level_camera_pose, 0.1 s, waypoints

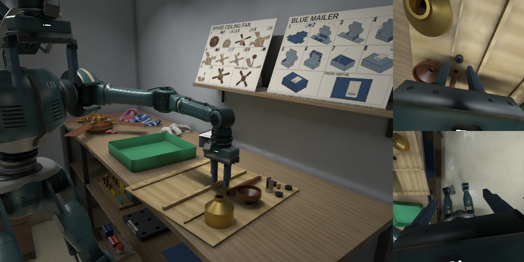R -318 53 609, 0 100 0, -56 0 -83, 110. L 81 397 840, 0 100 0, -69 0 72, 40. Base. Camera 477, 0 26 96, 100 -1 0
R420513402500600500444500417110 L520599460500600500431500572040 B500500500

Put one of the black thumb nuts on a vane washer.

L520607460500600499431501572040
